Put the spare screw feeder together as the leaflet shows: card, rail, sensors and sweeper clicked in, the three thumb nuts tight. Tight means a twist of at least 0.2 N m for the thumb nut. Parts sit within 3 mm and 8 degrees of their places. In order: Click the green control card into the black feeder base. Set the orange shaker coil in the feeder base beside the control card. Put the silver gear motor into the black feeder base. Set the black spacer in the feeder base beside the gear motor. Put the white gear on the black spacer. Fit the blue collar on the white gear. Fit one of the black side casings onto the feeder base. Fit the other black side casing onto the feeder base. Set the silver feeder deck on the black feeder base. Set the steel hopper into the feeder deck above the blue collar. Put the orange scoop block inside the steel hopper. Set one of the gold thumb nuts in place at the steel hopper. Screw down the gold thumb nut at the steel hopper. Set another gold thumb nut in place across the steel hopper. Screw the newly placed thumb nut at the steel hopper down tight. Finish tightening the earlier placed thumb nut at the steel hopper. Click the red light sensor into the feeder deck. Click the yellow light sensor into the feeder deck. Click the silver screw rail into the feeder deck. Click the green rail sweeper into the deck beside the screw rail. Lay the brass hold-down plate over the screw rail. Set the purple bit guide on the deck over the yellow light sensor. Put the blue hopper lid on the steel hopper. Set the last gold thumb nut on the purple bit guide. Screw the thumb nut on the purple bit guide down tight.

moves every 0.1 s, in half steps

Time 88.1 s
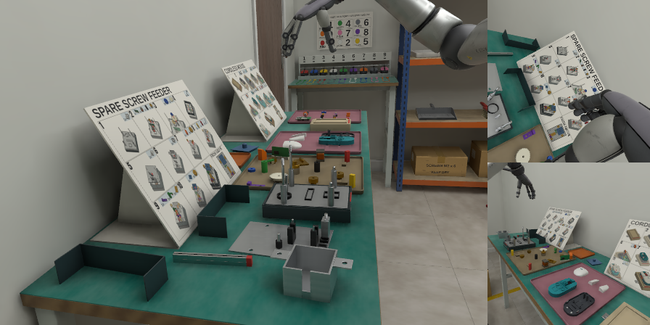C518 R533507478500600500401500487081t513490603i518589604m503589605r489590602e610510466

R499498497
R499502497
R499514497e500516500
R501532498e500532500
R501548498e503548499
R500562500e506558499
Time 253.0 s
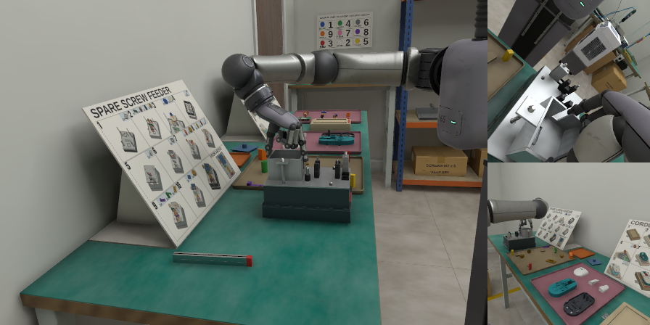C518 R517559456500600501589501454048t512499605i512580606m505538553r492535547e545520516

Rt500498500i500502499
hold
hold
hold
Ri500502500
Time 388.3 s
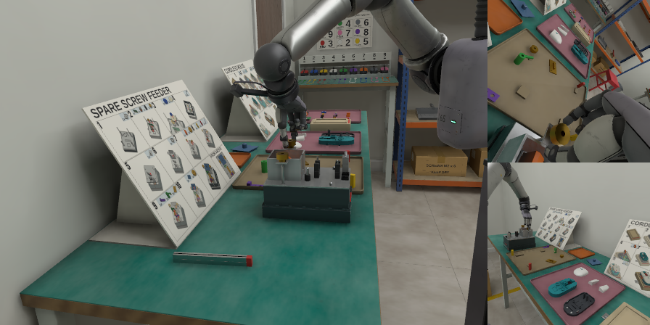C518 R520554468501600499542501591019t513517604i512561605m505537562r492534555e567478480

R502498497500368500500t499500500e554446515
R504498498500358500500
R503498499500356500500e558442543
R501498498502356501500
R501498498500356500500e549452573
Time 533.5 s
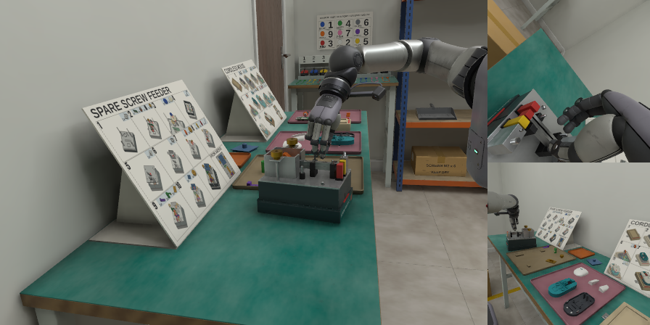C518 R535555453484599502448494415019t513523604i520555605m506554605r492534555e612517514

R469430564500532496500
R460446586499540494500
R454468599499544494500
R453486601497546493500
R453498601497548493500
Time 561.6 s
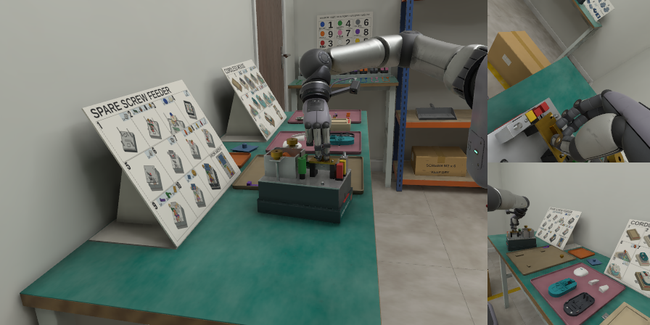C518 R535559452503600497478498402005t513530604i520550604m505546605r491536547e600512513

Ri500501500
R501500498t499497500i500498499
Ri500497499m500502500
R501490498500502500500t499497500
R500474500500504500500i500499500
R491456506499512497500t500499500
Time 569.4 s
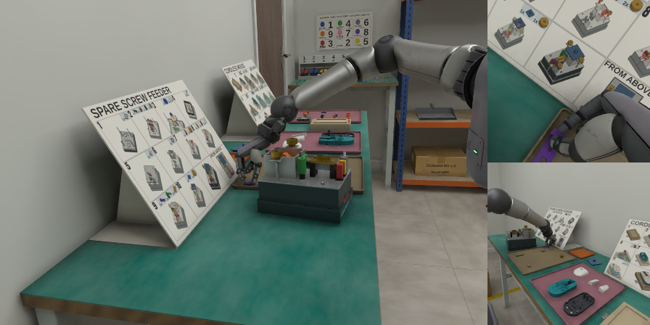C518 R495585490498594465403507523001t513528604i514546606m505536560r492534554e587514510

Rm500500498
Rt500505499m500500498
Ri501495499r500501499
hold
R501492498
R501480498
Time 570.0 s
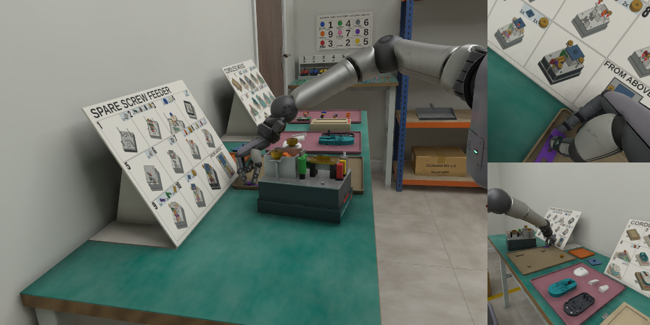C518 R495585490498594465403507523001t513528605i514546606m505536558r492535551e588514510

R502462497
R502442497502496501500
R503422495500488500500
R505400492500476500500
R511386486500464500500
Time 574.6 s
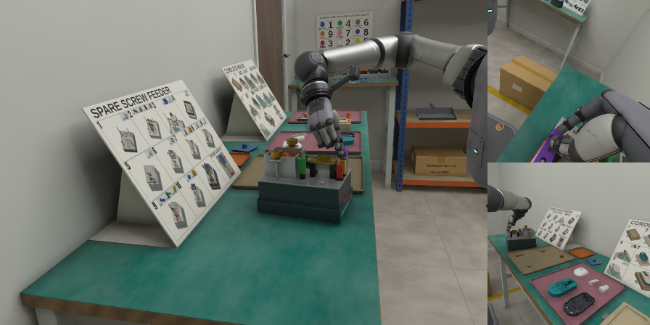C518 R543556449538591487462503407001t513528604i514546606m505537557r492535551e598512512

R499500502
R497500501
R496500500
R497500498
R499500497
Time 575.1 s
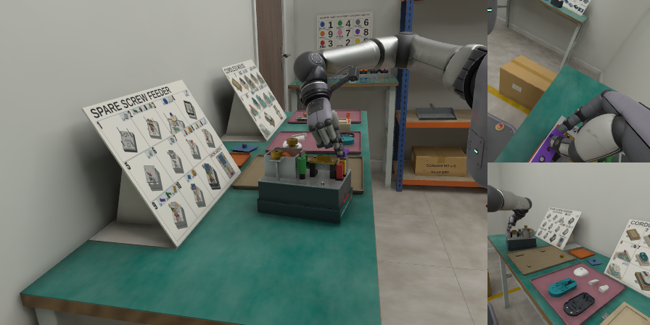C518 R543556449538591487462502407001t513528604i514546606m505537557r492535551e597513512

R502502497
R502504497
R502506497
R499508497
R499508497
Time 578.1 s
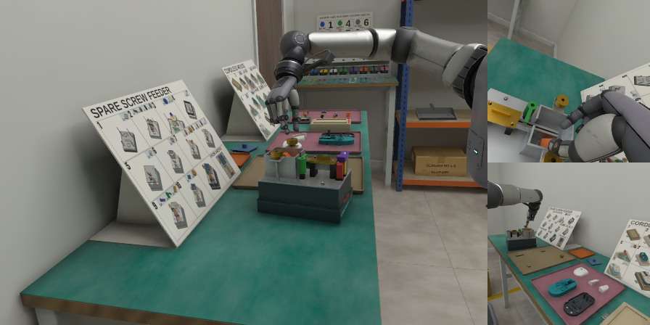C518 R519547468520596481427502432008t513525605i513554605m505537562r492534555e597509512

R419502560514548511500
R421502559514548511500
R419502560515550510500
R419502560515550510500
R416502563516550508500
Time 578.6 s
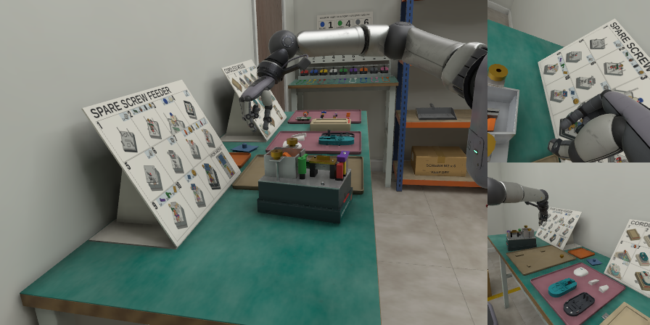C518 R502548481507599486408501461008t513525605i513554605m505537562r492534555e592506510

R410502564516548508500e450486478
R405502568517548506500
R398506573517548506500
R400514572517544503500
R410524564512536503500
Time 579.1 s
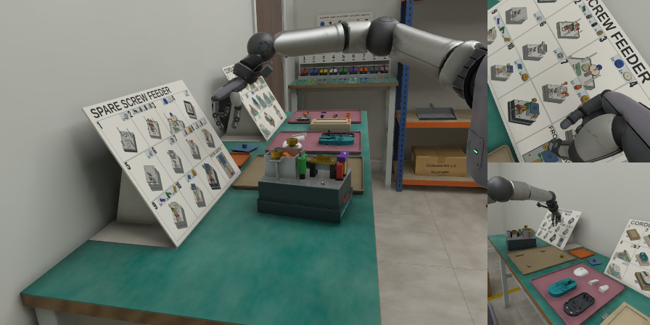C518 R483549495501600496400500493008t513525605i513554605m505537562r492534555e580503503

R435526547509524501500
R462520526
hold
R496502502503502502500
hold
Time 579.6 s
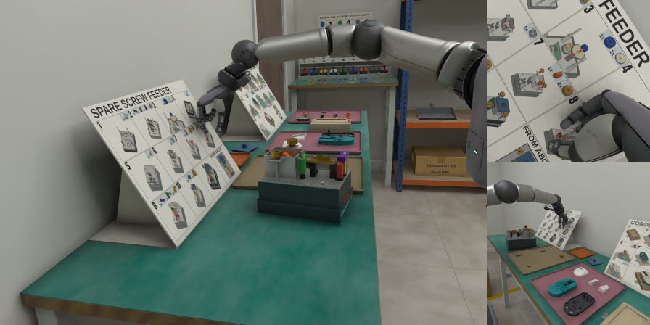C518 R474553502500600499400500504008t513525605i513554605m505537562r492534555e572505499

hold
hold
B500499500
B500494500
B500484500
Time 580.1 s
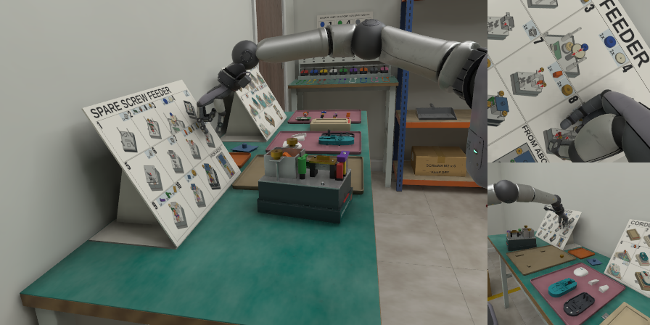C518 R474553502500600500400500504008t513525605i513554605m505537562r492534555e572504500

B501471500
B501460499
B501451499
B501444499
B501439499
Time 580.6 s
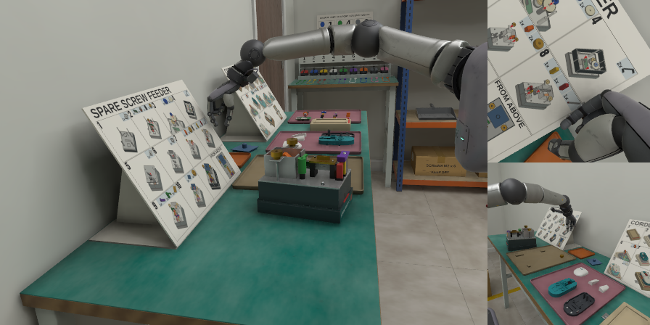C518 R480553525500600500400500504008t513525605i513554605m505537562r492534555e578505521

B501436499
B501435499
B501436499
B501440499
B501447499
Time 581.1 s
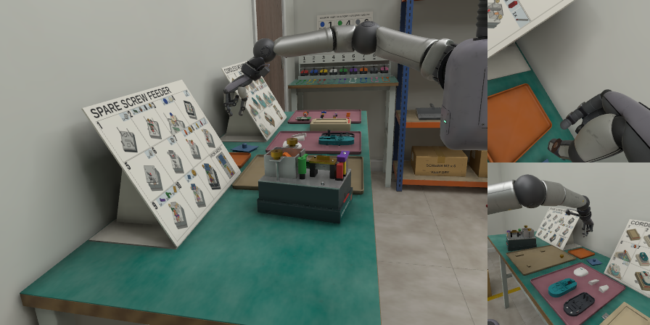C518 R488553556500600500400500504008t513525605i513554605m505537562r492534555e586505555

B501455499
B501465500
B501476500
B500488500
hold
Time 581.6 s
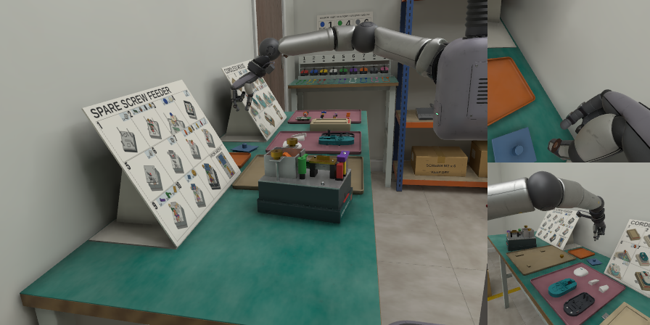C518 R493553576500600500400500505008t513525605i513554605m505537562r492534555e591504571

hold
hold
hold
hold
hold
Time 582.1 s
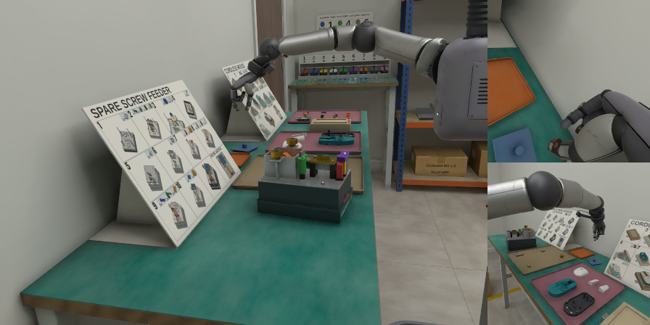C518 R493553575500600500400500505008t513525605i513554605m505537562r492534555e591504571

hold
R501514498
R502530501t500496500i500504500
R502552504t500493500i500507500
R502566504i500506500
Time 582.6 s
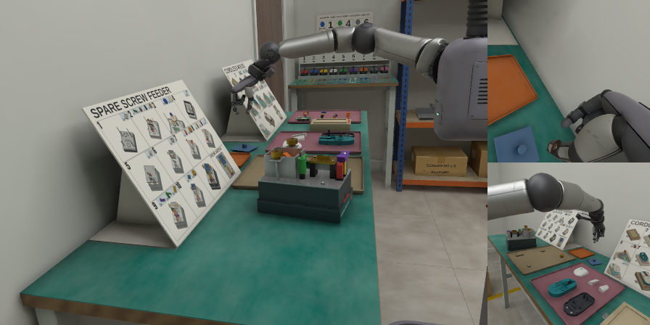C518 R493557576500600500400500505013t512522605i513558605m505537562r492534555e591506571

R502572504
R502570501
R502560501
R502548501
R502530501
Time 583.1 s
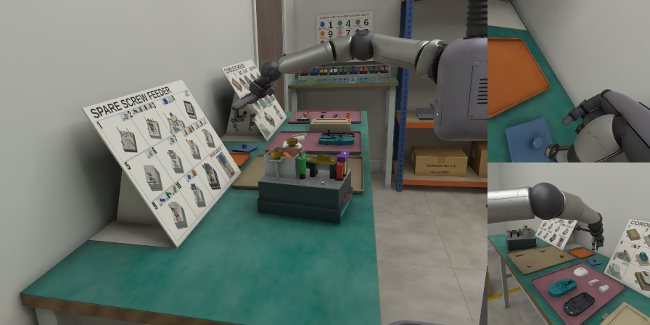C518 R493571576500600500400500505019t512518605i513561605m505537562r492534555e589511572

hold
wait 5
R502496497
hold
hold
hold
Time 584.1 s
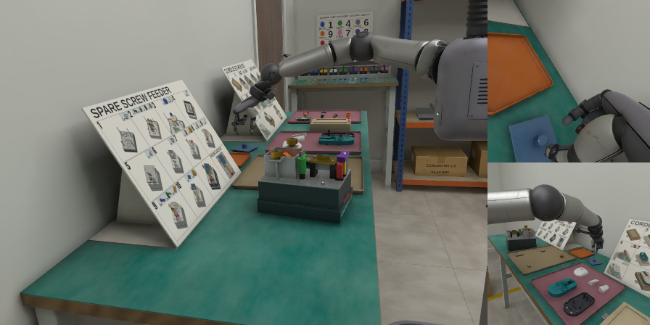C518 R493573577500600500400500505019t512518605i513561605m505537562r492534555e589511572

R497508501
R496516502
R496516502
R499510502
hold
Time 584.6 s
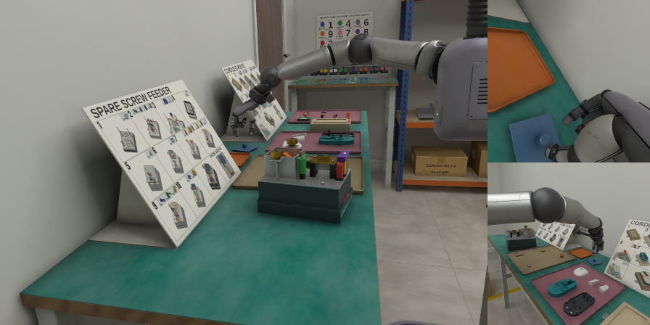C518 R493575577500600500400500505019t512518605i513561605m505537562r492534555e588513572

hold
hold
R501512498
R501526498500498500500
R501534498
R501534498
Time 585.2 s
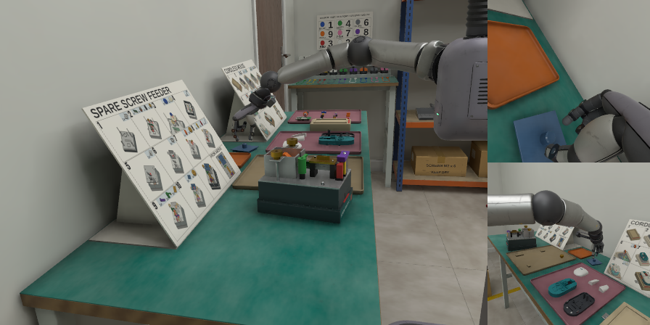C518 R493579577500600500400500504019t512518605i513561605m505537562r492534555e588515571

R501528498
R502522497
R502516497
R501512498e499514502
hold
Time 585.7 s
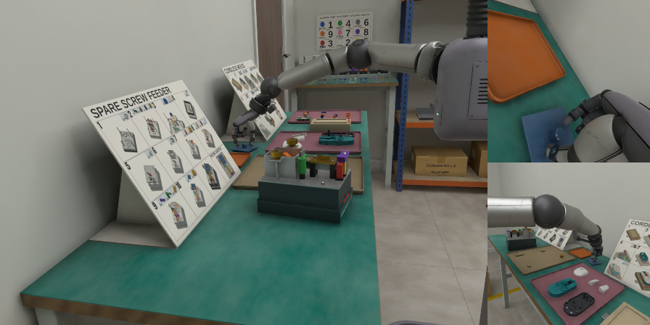C518 R493584577500600500400500504019t512518605i513561605m505537562r492534555e587517571

hold
hold
Rt500506500i500496500
Rt500507500
Rt500507500i500495500
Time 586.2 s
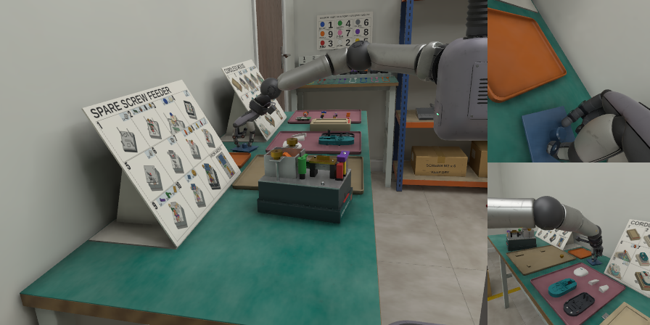C518 R493584577500600500400500504012t512523605i513558605m505537562r492534555e587518571

Rt500506500i500495500
Rt500505500i500495500
Rt500506500i500495500
Rt500506500i500495500
Rt500504499i500497499
Rt501506497i501494498m500500498r500500498
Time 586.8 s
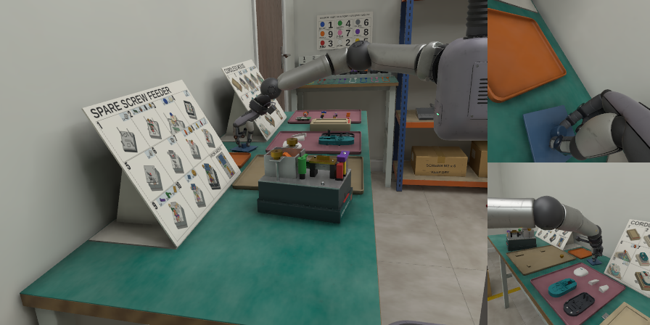C518 R493584577500600500400500504004t512528606i513554606m505537562r492534555e587518571

Rm500500497
Rt501509498i501491498r500500497
Ri501492498m500500497
Rr500500498
hold
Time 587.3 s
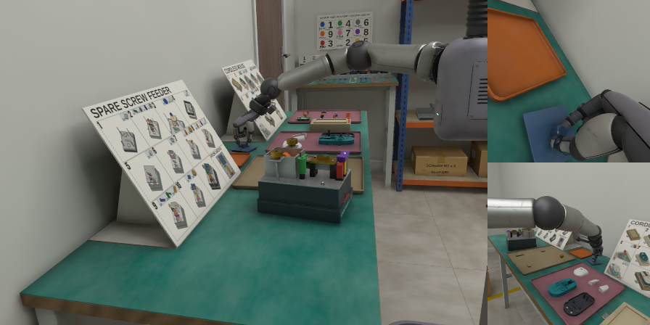C518 R493584577500600500400500504004t513529605i513553606m505537558r492534552e587518571

Rt500507498i501494499m500500498r500501498
Rm500500499
hold
R502492497
R502478494
R504466486
R508456469
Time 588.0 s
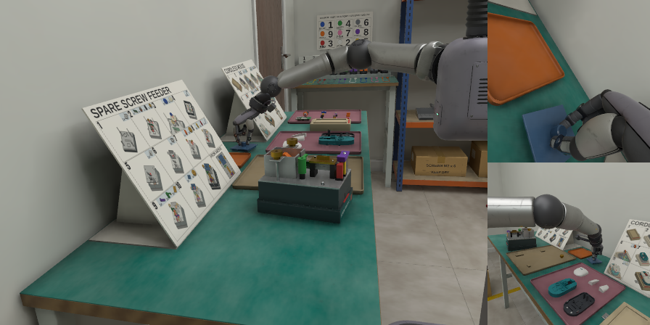C518 R493582577500600500400500504004t512529605i513553606m505537557r492535550e587516572

R512450444500498500500
R517446416
R523446392498496499500e515442495
R528448373e511442490
R530450365501496498500
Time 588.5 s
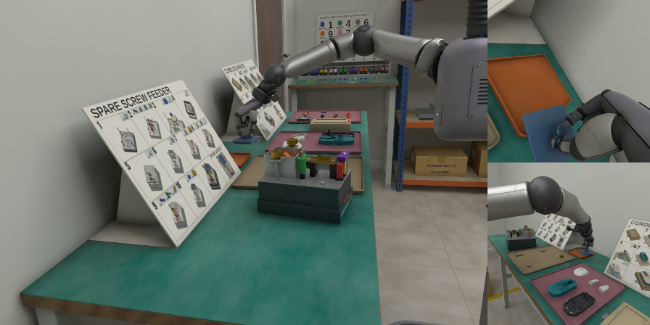C518 R496572561500600499400500502004t512529605i513553606m505537557r492535550e590506571

R531452361501496498500
R530452358500496500500t501507498i501492498
R530452358500494500500e492446464
R530452358e487452461
R532452359498494499500t501508498m500500499
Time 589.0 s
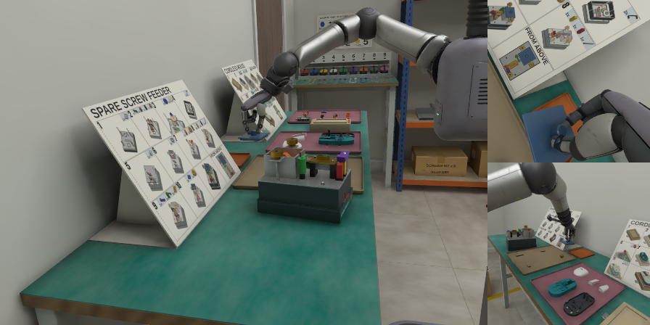C518 R502562533500600500400500499004t512529605i513553606m505537557r492535550e589494565

R530452358498494499500r500500499
R530452358498494499500
R531452357500494500500e478458437
R530452358e479460432
R530454358500494500500e478464427
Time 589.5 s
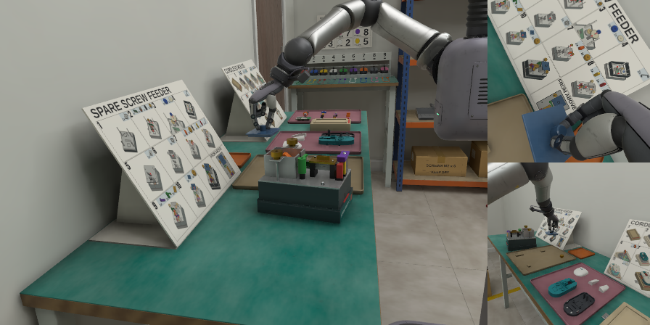C518 R508553504500600499400500495003t512529605i513553606m505537556r492535549e585485553

R530454358e478466422
R530454358498494499500e480468419
R532454359e482472416
R528458369500496500500e484478417
R526466384e487484423
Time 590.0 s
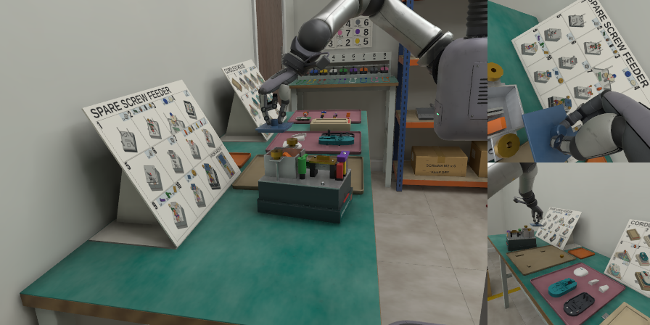C518 R513544476500600499400500492003t512529605i513553606m505537556r492535549e581478537

R520480404
R516492425t501507498
R512504446500498500500t501506498r500500501
R508514465m500500501
R505518482i501493498
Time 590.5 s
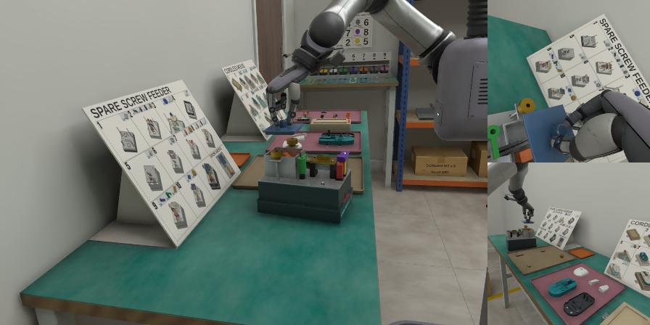C518 R516542461500600500400500491004t513529605i513553606m505537556r492535550e579477526

R503520492
R502514497
hold
hold
hold
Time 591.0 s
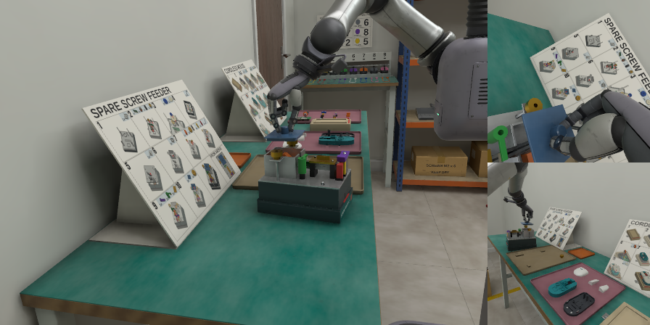C518 R517545460500600499400500491004t513529605i513553606m505537557r492535550e578478524

hold
hold
R500500500
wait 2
R501510503499500502500
R501518503497502501500
R502524504
R501524503497504501500
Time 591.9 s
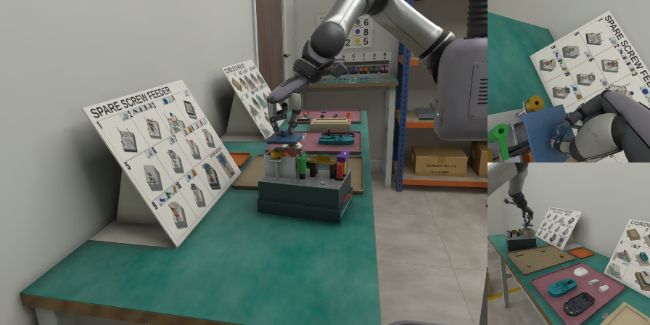C518 R517547461500600499400500491004t513529605i513553606m505537557r492535550e578478525

R501520503e495508504
R501516503499502502500
hold
R500504500499500502500
hold
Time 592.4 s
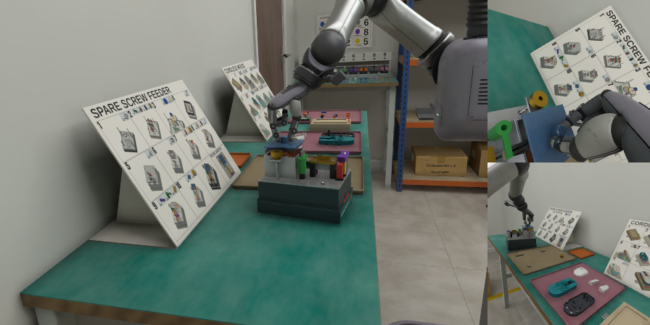C518 R516550462499600498400499493004t513529605i513553606m505537557r492535550e577479525

hold
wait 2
R501502498502502501500
R501506498504502505500
R502508497506502506500
R504508498
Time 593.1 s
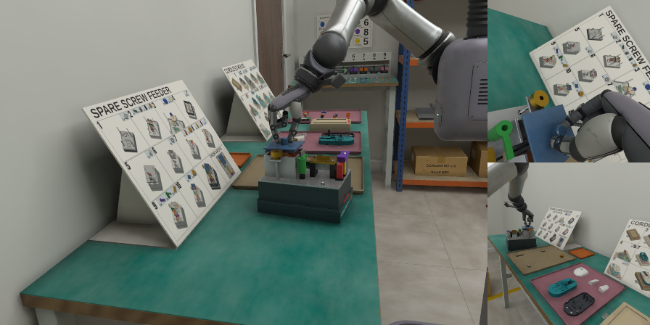C518 R516551461497600499400497493004t513529605i513553606m505537557r492535550e578479523

R504508498
R501506498502500501500
R501506498
hold
R501504498
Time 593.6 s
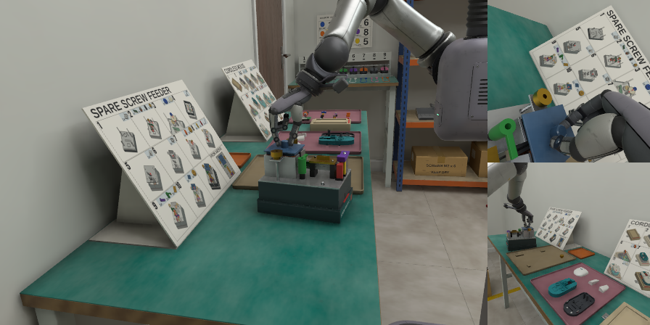C518 R517553461496600500400496494004t513529605i513553606m505537557r492535550e577479522

hold
R501502498
hold
hold
R503500499
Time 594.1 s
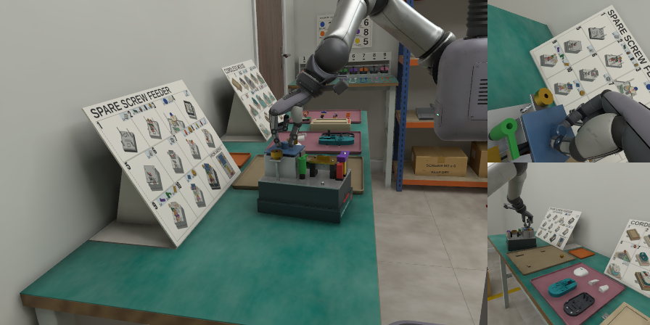C518 R517553461496600500400496493004t513529605i513553606m505537557r492535550e577479522

R503500502
hold
R501500503
R497500501
hold
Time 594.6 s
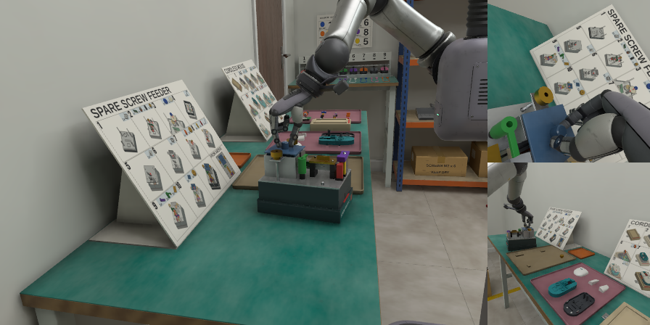C518 R517553461496600500400496493004t513529605i513553606m505537557r492535550e577479522

R497500498
R499500497
R502502497
R504504498
R503506499
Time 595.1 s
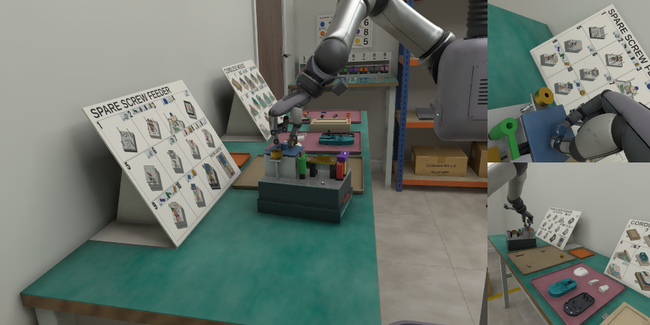C518 R516554461496600500400496493004t513529605i513553606m505537557r492535550e577479522

hold
hold
R501502498
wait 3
Rt500503499i500497499
Rt500499500i500499500
Rt500498500i500501500
Rt500497500i500503500
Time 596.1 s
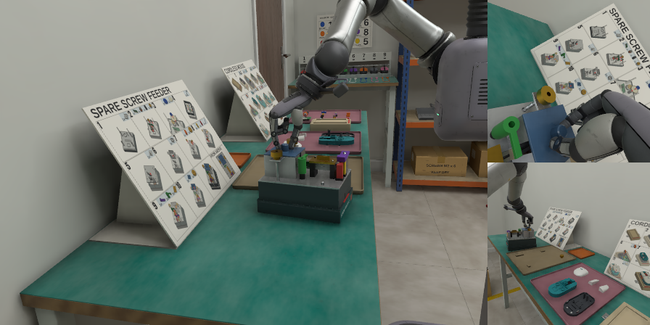C518 R517555461496600500400496493006t512527605i513554606m505537557r492535550e577479522

Rt500496500i500504500
Rt501492500i500506500m500500501r500500501
Rt501492500i500503500m500500502r500499503
Rt500493499r500499504
Ri500499499m500500502
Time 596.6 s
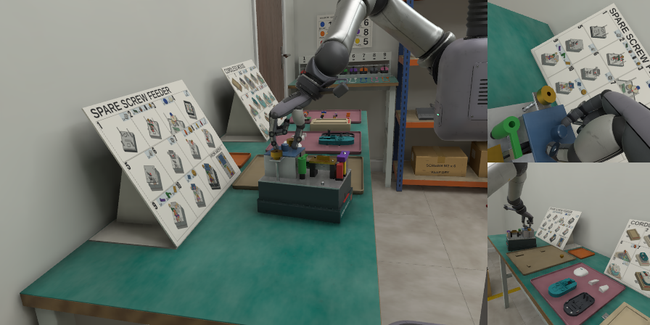C518 R517555461496600500400496493016t513520604i513559606m505537559r492534553e577479522

Rm500500502r500500502
R500490500t500501500
R502474501t500502501m500500502r500500501
R501458513t500495500i499507500
R500450533t500494500
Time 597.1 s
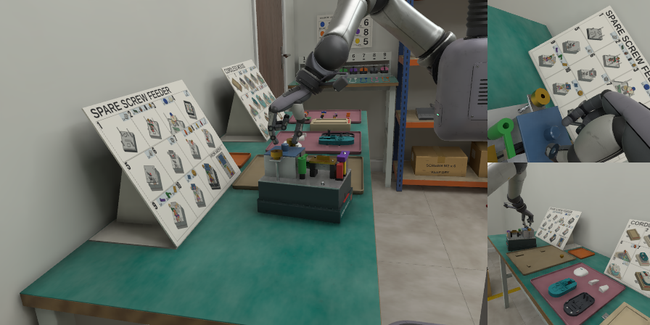C518 R517551462496600500400496494020t513517604i513561605m505537561r492534555e578478523

R498462563m500500501e521488560
R495484594e522496582
R495510617e521506594
R496530627499498497500
R496540630
